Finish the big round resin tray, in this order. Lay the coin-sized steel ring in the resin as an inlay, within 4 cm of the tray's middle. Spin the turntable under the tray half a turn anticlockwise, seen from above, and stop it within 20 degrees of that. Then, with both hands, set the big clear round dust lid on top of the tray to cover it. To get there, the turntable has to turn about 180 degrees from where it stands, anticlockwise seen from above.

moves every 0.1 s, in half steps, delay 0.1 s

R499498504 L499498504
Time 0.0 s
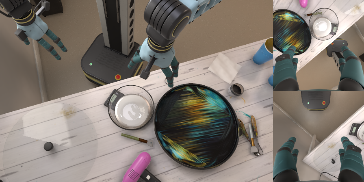C569 R425644348500600500589500455112t519434631i519566631m481566631r481434631e373613399 L517625316500600500411500545111t519566631i519434631m481434631r481566631e566586373

R499502504 L499502504
R499512502e503514499 L499512504e498512499
R499528502e503528499 L500526504e498528499
R499542502e503544499 L501540503e498542499
R499552502e500552500 L501552503e500550500
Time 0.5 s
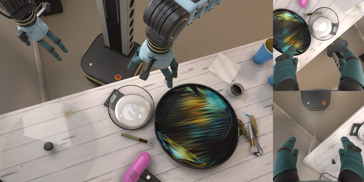C569 R425646348500600500589500455112t519434631i519566631m481566631r481434631e373615399 L517627316500600500411500545111t519566631i519434631m481434631r481566631e566588373

R499564504e499560502 L499564502e501558498
R499560504e500558500 L499560504e501558498
R499558504e500556500 L499556504e501556498
R499552502e503552499 L499550504e500550500
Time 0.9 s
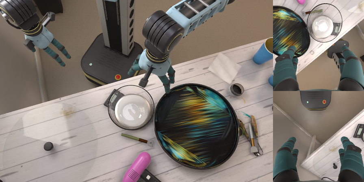C569 R425657348500600500590500455112t519434631i519566631m481566631r481434631e373626400 L517638316500600501411500545111t519566631i519434631m481434631r481566631e566598373

R499550502e503550499 L500550504e500548500
R499544504e503546499 L500544504e498544499
R499544504e500546500 L499544502e498544499
R499546504e500548500 L499546502e498546499
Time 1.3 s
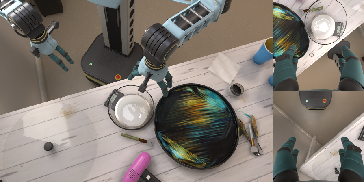C569 R425666348500600500590500455112t519434631i519566631m481566631r481434631e373635400 L517647316500600501411500545111t519566631i519434631m481434631r481566631e566608373

R499550502e503550499 L499550504e498550499
R499552502e503552499 L499550504e500552500
R501548503e503550499 L499548504e498550499
R499540504e503548499 L501540503e497544501
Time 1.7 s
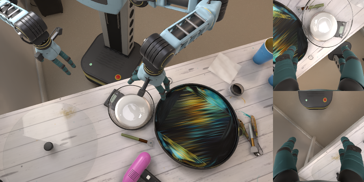C569 R424675348500600500589500455112t519434631i519566631m481566631r481434631e373644400 L517656316500600500411500545111t519566631i519434631m481434631r481566631e566617373

R499528504e503536499 L501528503e497532501
hold
hold
hold
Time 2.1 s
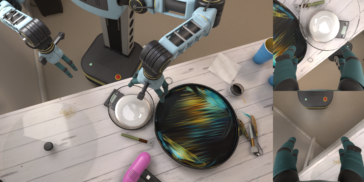C569 R424681348500600500590500455112t519434631i519566631m481566631r481434631e373651399 L517662316500600500411500545111t519566631i519434631m481434631r481566631e566623373

L507504516500492500500t500493500i500507500m500507500r500493500e508510507
L515508527500484500500t500488500i500512500m500512500r500488500e517522517
L524512542498476499500t500488500i500512500m500512500r500488500e525530529
L532516549498472499500t500489500i500511500m500511500r500489500e528510550
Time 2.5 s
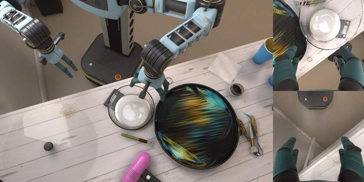C569 R424681348500600500590500455112t519434631i519566631m481566631r481434631e373651399 L518663318500600500409500541104t519560631i519439631m481439631r481561631e567625374

L542524557501468498500t500489500i500511500m500511500r500489500e528474577
L555532562501464498500t500489500i500511500m500511500r500489500
L563540563502462501500t500489500i500511500m500511500r500489500
L566544562500464500500t500489500i500511500m500511500r500489500e510468601
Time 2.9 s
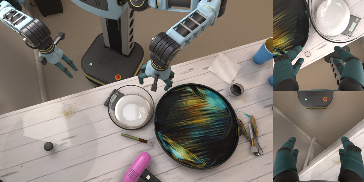C569 R424681348500600500589500455112t519434631i519566631m481566631r481434631e373651400 L525667327501600500403501523077t519546631i519452631m481452631r481548631e572622387

L564548555500468500500t500489500i500511500m500511500r500489500e506482588
L558550549500472500500t500488500i500511500m500511500r500489500
L550552541500476500500t500489500i500512500m500512500r500488500
L543552534501482498500t500495500i500510500m500510500r500490500
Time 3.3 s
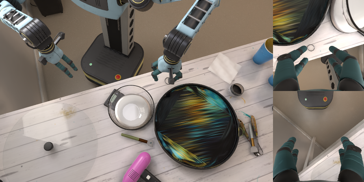C569 R425681348500600500590500455112t519434631i519566631m481566631r481434631e373651399 L537676337500600499400500502052t519533631i519464631m481464631r481536632e573617405

R499500502 L535552526501486498500t500496500i500506500m500506500r500494500
L525550518501490498500t500497499i500503499m500503499r500497499
L516544513500494500500t500493498i500508498m500508498r500492498
L510538508500496500500t500499500i500502500m500502500r500498500
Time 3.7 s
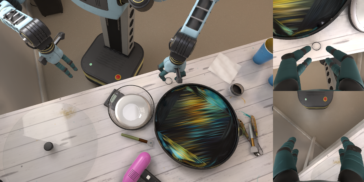C569 R425681348500600500590500455112t519434631i519566631m481566631r481434631e373651399 L544686342500600500400500491036t519526631i519473631m481473631r481527631e573616411

L506530507
L502524505t500503501
hold
hold
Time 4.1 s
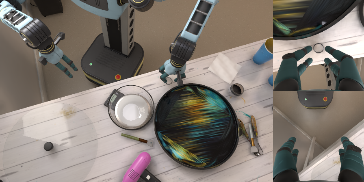C569 R425681348500600500590500455112t519434631i519566631m481566631r481434631e373651399 L545692343500600500401500490032t519524631i519476631m481476631r481524631e573616411

L499500502
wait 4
L499496504
hold
hold
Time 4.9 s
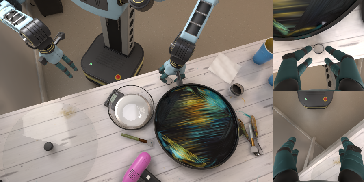C569 R425681348500600500589500455112t519434631i519566631m481566631r481434631e373651399 L545693343500600500401500490033t519525631i519475631m481475631r481525631e573616411

hold
L500510500
L500522496
L500528496
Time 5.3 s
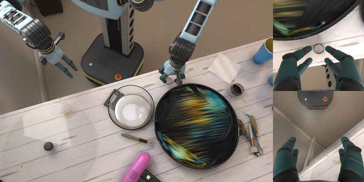C569 R425681348500600500590500455112t519434631i519566631m481566631r481434631e373651399 L545694343500600500401500490033t519525631i519475631m481475631r481525631e573616411

L501524498
L499518502
L499512502
L499508504
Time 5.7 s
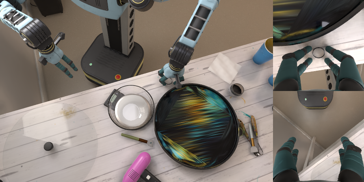C569 R425681348500600500590500455112t519434631i519566631m481566631r481434631e373651399 L546698342500600500401500490033t519525631i519475631m481475631r481525631e573616408

hold
L499502502
Lr500501500
hold
Lt500495500i500506500m500505500r500495500
hold
L499500502t500495500m500506500
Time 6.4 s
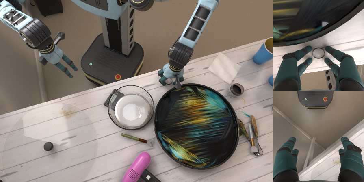C569 R425681348500600500590500455112t519434631i519566631m481566631r481434631e373651399 L546699342500600500401500490030t519523631i519477631m481476631r481524631e573616408

Lt500495500i500506500m500506500r500495500
Lt500495500i500506500m500506500r500495500
L499502502t500495500i500506500m500506500r500495500
Lt500495500i500506500m500506500r500495500
